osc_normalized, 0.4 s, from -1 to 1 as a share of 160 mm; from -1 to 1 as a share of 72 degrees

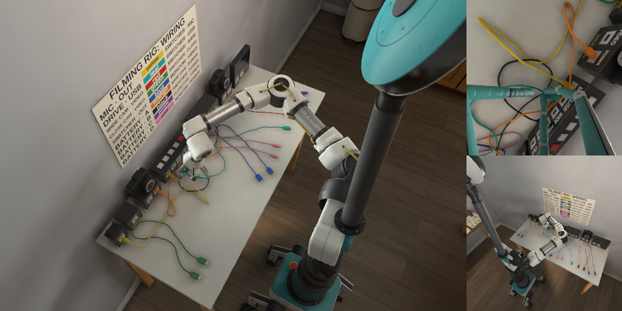R 665 -58 50, 33 0 -94, 94 0 33, 14, tips 0 -29 167, 5 1 199, -6 1 199. Base. Camera 146 500 1367, 25 -47 -85, -88 -47 0

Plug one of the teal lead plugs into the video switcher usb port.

[0.066, -0.013, -0.020, 0.003, 0.017, 0.002, 0.68, 0.000, 0.000, 0.000, 0.000, 0.000, 0.000, 0.000, 0.000, 0.000, 0.000, 0.000, 0.000]
